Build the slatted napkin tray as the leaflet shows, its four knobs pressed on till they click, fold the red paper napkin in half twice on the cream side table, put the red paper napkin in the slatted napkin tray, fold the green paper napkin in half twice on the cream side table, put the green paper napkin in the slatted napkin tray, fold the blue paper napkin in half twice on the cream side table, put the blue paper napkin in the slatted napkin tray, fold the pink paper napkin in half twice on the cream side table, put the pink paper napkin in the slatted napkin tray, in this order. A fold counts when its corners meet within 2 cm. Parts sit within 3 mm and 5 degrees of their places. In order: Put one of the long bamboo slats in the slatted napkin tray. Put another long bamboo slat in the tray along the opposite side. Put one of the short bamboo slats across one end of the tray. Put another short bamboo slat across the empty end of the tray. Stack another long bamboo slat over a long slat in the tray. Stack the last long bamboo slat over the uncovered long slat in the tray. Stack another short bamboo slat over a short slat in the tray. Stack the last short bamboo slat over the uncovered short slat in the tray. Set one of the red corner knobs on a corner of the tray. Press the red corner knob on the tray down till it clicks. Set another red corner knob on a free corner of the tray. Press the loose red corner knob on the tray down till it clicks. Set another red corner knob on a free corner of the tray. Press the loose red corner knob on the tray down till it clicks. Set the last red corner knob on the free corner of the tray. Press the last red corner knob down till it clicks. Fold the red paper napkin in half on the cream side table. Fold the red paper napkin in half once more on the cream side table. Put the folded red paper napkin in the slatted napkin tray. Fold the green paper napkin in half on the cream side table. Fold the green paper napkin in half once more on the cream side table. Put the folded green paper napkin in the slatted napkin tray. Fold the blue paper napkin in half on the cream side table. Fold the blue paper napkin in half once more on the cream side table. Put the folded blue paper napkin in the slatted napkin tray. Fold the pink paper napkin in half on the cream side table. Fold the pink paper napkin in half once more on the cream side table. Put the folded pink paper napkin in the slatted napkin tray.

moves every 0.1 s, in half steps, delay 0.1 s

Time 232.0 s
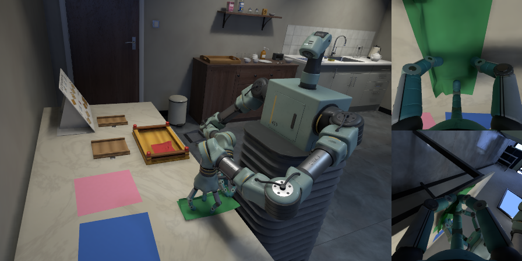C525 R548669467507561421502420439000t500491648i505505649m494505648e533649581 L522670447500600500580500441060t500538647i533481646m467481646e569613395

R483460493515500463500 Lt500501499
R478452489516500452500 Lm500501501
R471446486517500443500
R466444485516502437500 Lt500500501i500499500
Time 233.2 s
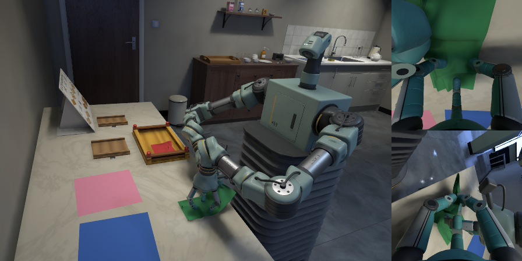C525 R534651461550551430445457428000t500491648i505506648m494505648e511628571 L520666444500600500580500441044t500532645i525486645m475486645e569610394

R454486478514516448500 L514462376t500501501e559478434
R445488474518520439500 L521468367e569488434
R434494468523526432500 L520476385
R427500468528530429500 L517484416
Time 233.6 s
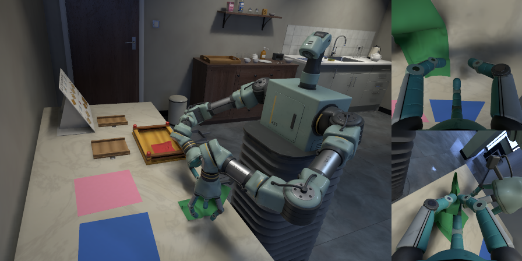C525 R524649456559539429426489433000t500491648i505506648m494505648e510628567 L523661422500600500581500441050t500533646i529484646m472484647e580607383

R425512467535534426500 L510490453
R425520470540536430500
R431530469544536433500e498506446
R439536472548534441500e502512444 L503496500
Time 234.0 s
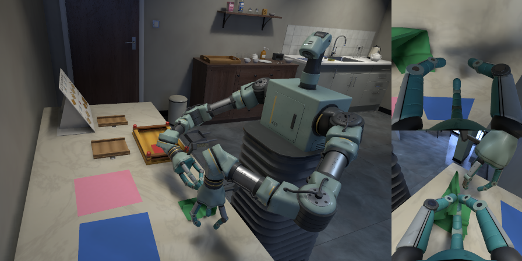C525 R512652451558532425419529449000t500491648i505506648m494505648e508627559 L523660418500600500580500441050t500533646i529484646m472484647e583606380

R448542476551532448500e503512445
R455544480549528457500e498498446 L502496504
R465542484548522466500e496494448 L499498522
R472540487543518472500e496492448 L496498546
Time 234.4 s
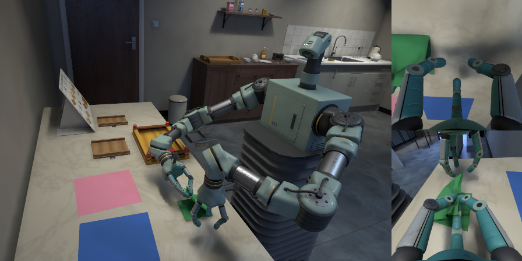C525 R503661447556538426426564477000t500491648i505506648m494505648e508628551 L523660419500600500581500441050t500533646i529484646m472484647e583606380

R478536489539514477500 L490498577
R484530491533510482500 L485498601
R491518496523506489500 L484502613
L486512609
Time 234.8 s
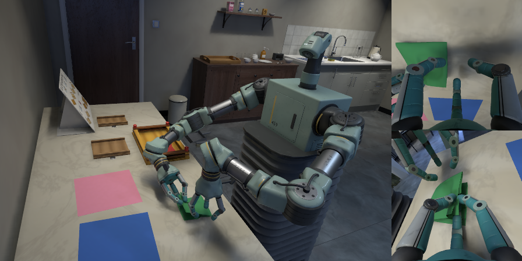C525 R501666446556545430432573493000t500491648i505506648m494505648e508626544 L521660432500600500581500441050t500533646i529484646m472484647e575606387

L488528583e455528554
L491544556e475544544
L495550526500500500500e493550530
L500542510
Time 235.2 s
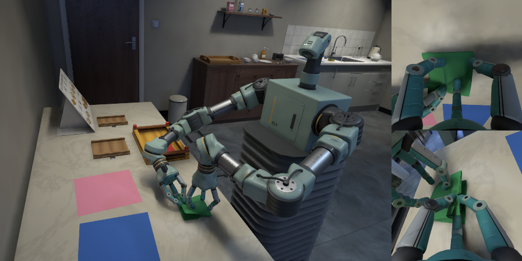C525 R501666446556546431433574494000t500491648i505506648m494505648e507626544 L519667444500600500581500441050t500533646i529484646m472484647e569611394

L502526501
hold
hold
Lm500499500
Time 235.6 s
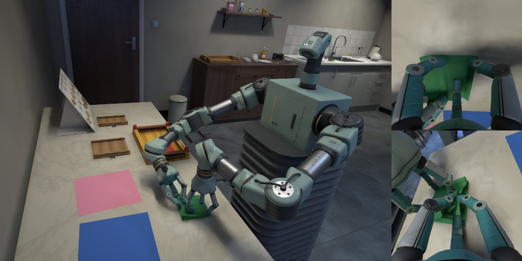C525 R501666446556546431433574494000t500491648i505506648m494505648e508626544 L519670444500600500580500441050t500533646i529484646m472484646e570613395

Li500499500
hold
hold
hold
hold
hold
Lt500500501m499500501
Li500499501
hold
Lm499499500
hold
hold
hold
hold
Lt500500499i501499500
hold
hold
Lt500501500
hold
hold
hold
hold
hold
hold
Lt500501501
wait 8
Lt500500501
Lt500500501m500500501
Lt500501500
Lt500500499
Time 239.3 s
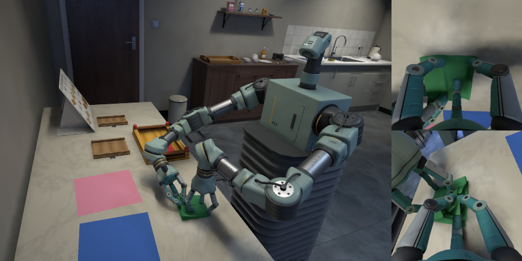C525 R501666446556546431433574494000t500491648i505506648m494505648e508626544 L519670444500600500580500441050t500533646i529483647m472484647e569613395

hold
Lm499500500
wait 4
Lt500501501
Li501500500
Lm499499500
hold
hold
R502494501t500508496i492493494m508494495
R502492501t500502497i499497496m501498497
R502490501t500495498i507501498m494502498
R500488503t500492499i510503499m491504499
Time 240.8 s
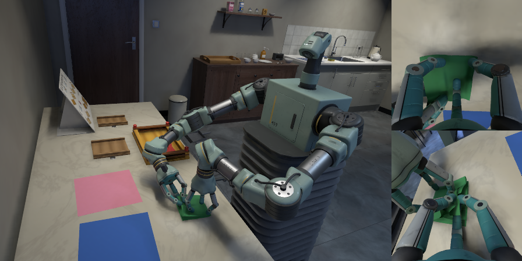C525 R501665446556546431433574494002t500490647i507505646m492504647e507626544 L519670444500600500580500441050t500533647i529484646m471483647e569613395

R493490512t500492500i509504500m492505500
R487494525t500496500e501502506
R473496543t500499500i502501500m498501500e503508512
R464498558 Lt500501500i501499500
